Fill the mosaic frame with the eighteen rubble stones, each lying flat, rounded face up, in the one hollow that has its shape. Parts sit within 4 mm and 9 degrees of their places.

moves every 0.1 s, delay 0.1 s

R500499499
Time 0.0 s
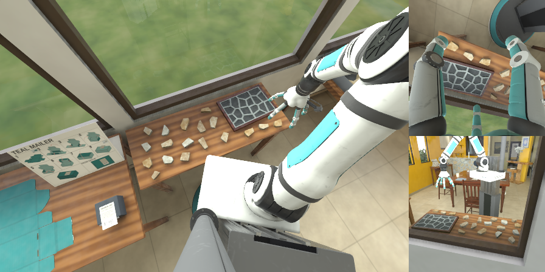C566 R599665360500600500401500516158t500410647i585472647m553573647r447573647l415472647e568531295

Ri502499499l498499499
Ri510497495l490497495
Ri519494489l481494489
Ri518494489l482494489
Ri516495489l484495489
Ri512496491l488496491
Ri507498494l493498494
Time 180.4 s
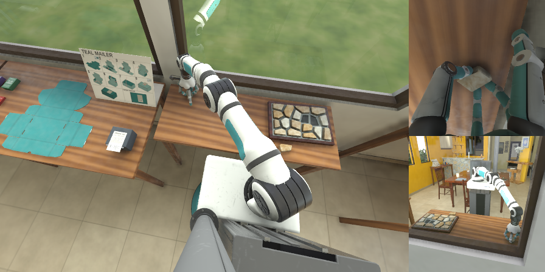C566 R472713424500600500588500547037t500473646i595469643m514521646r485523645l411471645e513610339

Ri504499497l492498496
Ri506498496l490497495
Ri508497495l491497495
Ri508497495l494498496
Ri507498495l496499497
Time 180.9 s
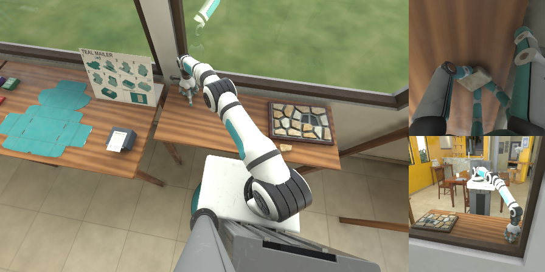C566 R473713424500600500588500547037t500473646i601467638m514521646r485523645l401468640e513610339

Rl496499497
Ri504499497l495498496
Ri504498496l495498496
hold
hold
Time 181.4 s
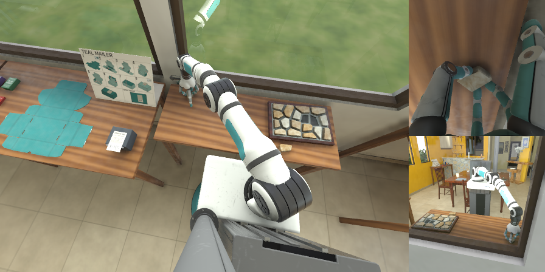C566 R473713424500600500588500547037t500473646i607465634m514521646r485523645l395466635e513610339

R501488498
R502478498
R508468497501501500500
R519466494500502500500
R535474490500504500500
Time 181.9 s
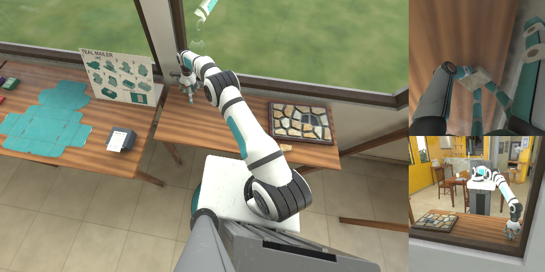C566 R475704423500600500589499546037t500473646i608464632m514521646r485522645l394465634e514601338

R549487485500506500500
R558495483500507500500
R561497483499507500500
R562498482499508500500
R561498482500508500500
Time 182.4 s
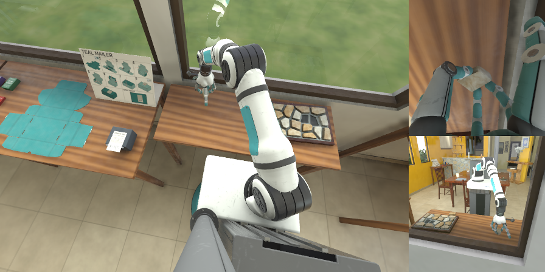C566 R503699416500600500594500535037t500473646i608464632m514521646r485522645l394465634e526577337

R561498482500507500500
R562499483500507499500
R562499483499508499500
R561498482499508500500
R561498482500507500500
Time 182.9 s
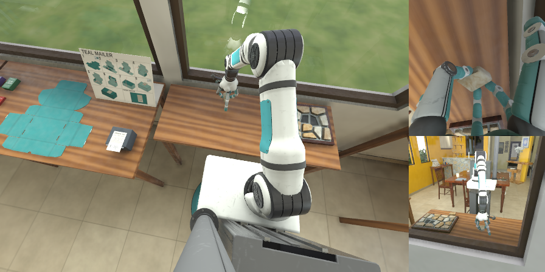C566 R539699406500600500598500520037t500473646i608464632m514521646r485522645l394465634e545564334

R562499482500507499500
R562499483500507499500
R562499483500508500500
R562498483500508500500
R561498482500507499500
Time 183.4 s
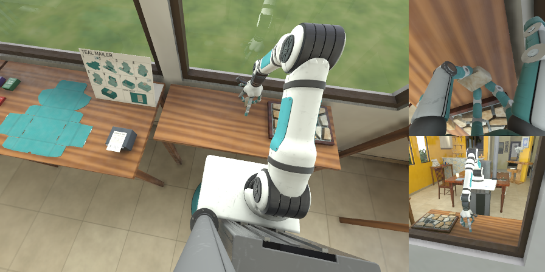C566 R573699398499600500600501506037t500473646i608464632m514521646r485522645l394465634e562560331

R561499482500507499500
R561499482500508499500
R562499483500508500500
R562498483500507500500
R562499482499507499500
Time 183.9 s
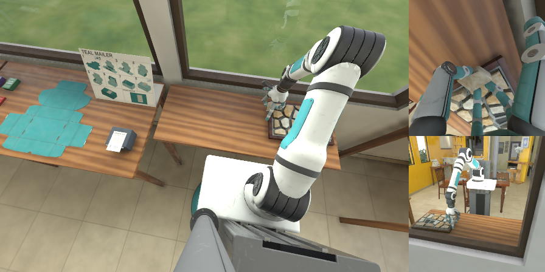C566 R603699390499600501600501493037t500473646i608464632m514521646r485522645l394465634e576560328

R561499482499507499500
R560499483500508500500
R560498483500508500500
R561499482500507499500
R559500483500507499500
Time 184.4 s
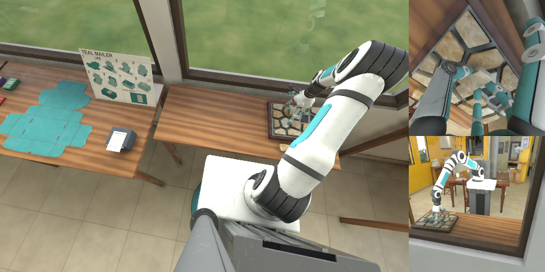C566 R639699380500600500598500478037t500473646i608464632m514521646r485522645l394465634e596566321

R549506486500506499500
R537512489500505499500
R521514493
R508512497
R501507499
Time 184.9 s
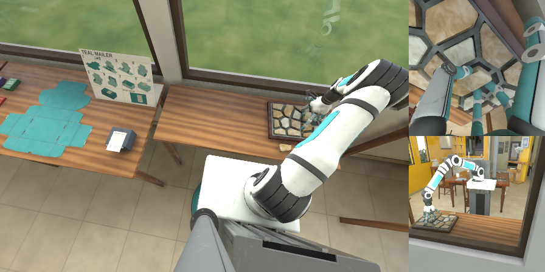C566 R656705376500600500596500471037t500473646i608464632m514521646r485522645l394465634e604574319

hold
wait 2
R499498500
hold
R498499501
R497499501
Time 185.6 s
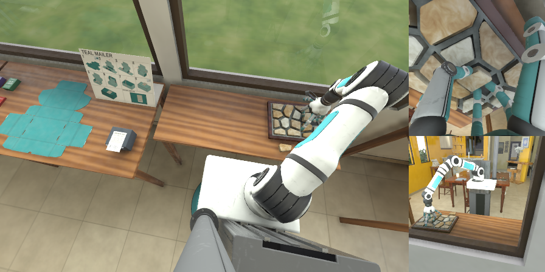C566 R656706376500600500596500471037t500473646i608464632m514521646r485522645l394465634e605575320

hold
hold
R500501499500498500500
R501503499500496500500
R500505499
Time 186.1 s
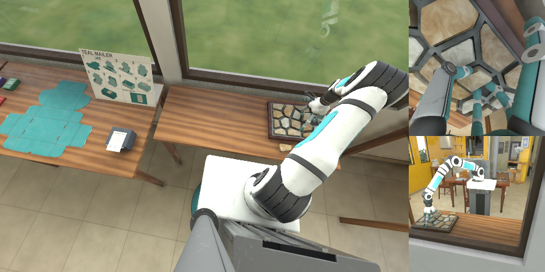C566 R656707376500600500596500473037t500473646i608464632m514521646r485522645l394465634e605576320

R499505499
R499505499
R500504499
hold
hold
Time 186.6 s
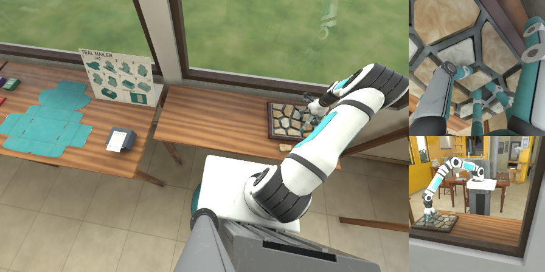C566 R656710376500600500597500474037t500473646i608464632m514522646r485523645l394465634e606578321

hold
R498499500t500509496i502500499m497493497r502494497l498499498
Rt500499500i500501500m500499500r500499500l500501500
R499498500i499500500m501500500r500501500l501500500
R499497500t500499500i499500501m501500500l501500501
R499494500t500499500m501500499r499500499
R498490499500499500500t500498500m501500499
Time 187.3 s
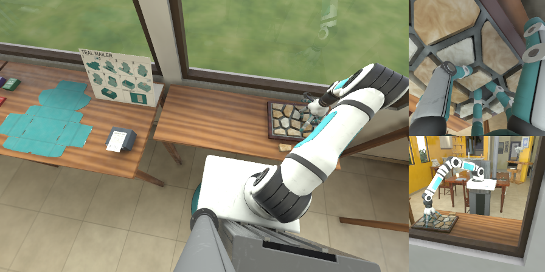C566 R656710376500600500597500474040t500472646i608465632m515524647r485525646l394465634e605578321

R494482493500497500500t500494500m503503500r496503500
R488477486500495500500t500491500i502500499m506507500r494507501l497499498
R479482475501491500500t500489500i503499498m508510500r492510501l495499496
R470493464500487500500t500489500i503499498m509510500r491510501l495499496
R464498457500484500500t500490500m508509500r493508500
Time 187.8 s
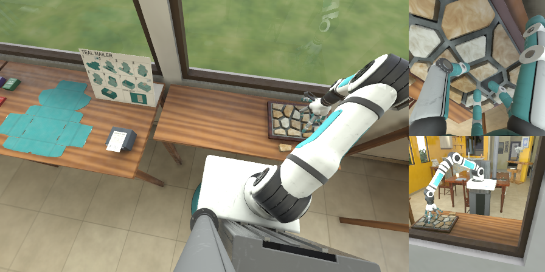C566 R651702371500600500598500483056t500463646i611464631m520529646r480530646l391464633e602567317

R461499455500483500500t500494500l498499498
R461499453499483500500r498502500
R461499453499483500500
R461499453500483501500
R462501455500483501500
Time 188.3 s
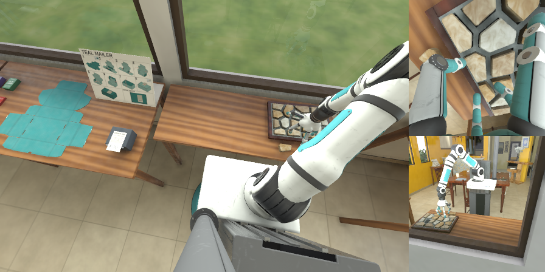C566 R629701344501600501598499517077t500454646i612463630m527538646r473537646l388463629e594549306

R467506461499486500500l499500500
R474512469499489500500
R485514481500493501500
R493512491
R498507497499499500500
